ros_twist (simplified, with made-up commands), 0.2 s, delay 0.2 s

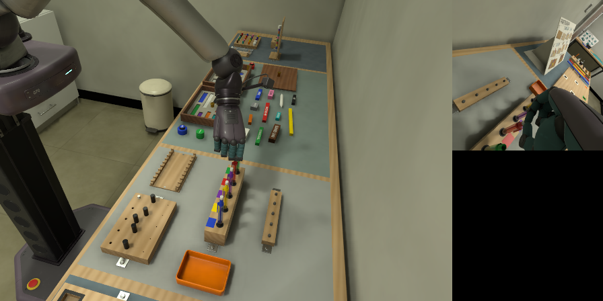R 656 20 147, 1 0 -100, 35 -94 0, 0, tips 18 38 106, 20 51 106, 6 43 72, -10 41 63, -21 40 57. Base. Camera 752 -544 649, -16 75 -64, 97 25 5

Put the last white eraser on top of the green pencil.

twist: {linear: {x: -0.208, y: -0.064, z: -0.018}, angular: {x: 0.00, y: -0.01, z: 0.00}}
gripper: {position: 0.007}
thumb: {thumb_x: 0.000, thumb_y: 0.000, thumb_z: 0.000}
index: {index_x: -0.005, index_y: -0.001, index_z: 0.000}
middle: {middle_x: 0.000, middle_y: -0.001, middle_z: 0.006}
ring: {ring_x: 0.000, ring_y: 0.000, ring_z: 0.000}
little: {little_x: 0.000, little_y: 0.000, little_z: 0.000}
cmd_vel: {linear: {x: 0.000, y: 0.000}, angular: {z: 0.00}}
